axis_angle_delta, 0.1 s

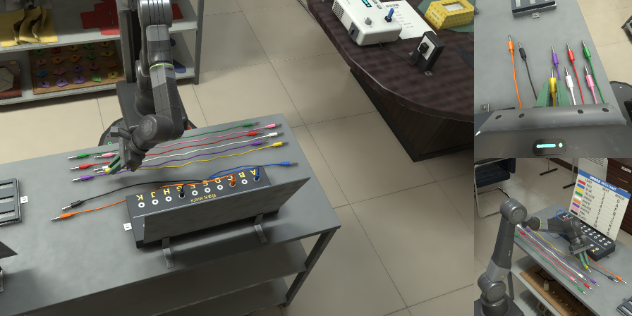R 517 -225 60, -7 -62 -78, -99 12 0, 14. Base. Camera 1375 -250 1232, -54 29 -79, 33 94 12

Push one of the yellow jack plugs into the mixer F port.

position: 0.0 0.7 1.9; rotation: 0.72 -0.10 -0.68 9.5; gripper: 0.0
base: 0.0 0.0 0.0
